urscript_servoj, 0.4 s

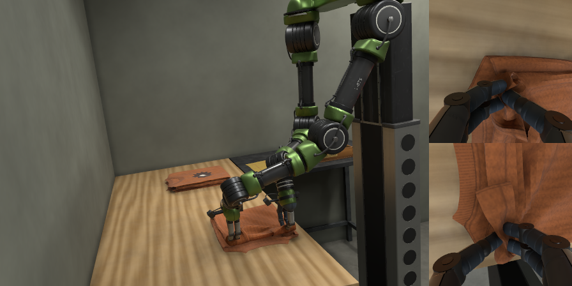R joints -41 -2 88 21 -66 132, 356 42 44, -2 -20 -98, -9 -97 20, 0, tips 0 -5 144, 12 11 146, -12 12 146. L joints -10 23 51 53 -77 79, 561 23 45, -2 -20 -98, -11 -97 20, 0, tips 0 10 144, 12 -1 146, -12 -1 145. Torso joints 772. Base. Camera 928 1213 646, -27 -94 -20, -95 30 -12
servoj([-0.7223, -0.0385, 1.5422, 0.3606, -1.1538, 2.3014]) # right
rq_move(255) # right
set_thumb([0.000, -0.005, 0.144]) # right
set_index([0.012, 0.011, 0.146]) # right
set_middle([-0.012, 0.012, 0.146]) # right
servoj([-0.1719, 0.3991, 0.8852, 0.9270, -1.3425, 1.3795]) # left
rq_move(255) # left
set_thumb([0.000, 0.010, 0.144]) # left
set_index([0.012, -0.001, 0.146]) # left
set_middle([-0.012, -0.001, 0.145]) # left
set_torso([0.772])
set_base([0.000, 0.000, 0.0000])

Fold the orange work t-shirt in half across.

servoj([-0.7237, -0.0382, 1.5373, 0.3619, -1.1480, 2.3001]) # right
set_thumb([0.000, 0.024, 0.124]) # right
set_index([0.012, -0.014, 0.132]) # right
set_middle([-0.012, -0.013, 0.133]) # right
servoj([-0.1738, 0.4009, 0.8801, 0.9266, -1.3386, 1.3782]) # left
set_thumb([0.000, -0.020, 0.124]) # left
set_index([0.012, 0.025, 0.129]) # left
set_middle([-0.012, 0.022, 0.131]) # left
set_base([0.000, 0.000, 0.0001])
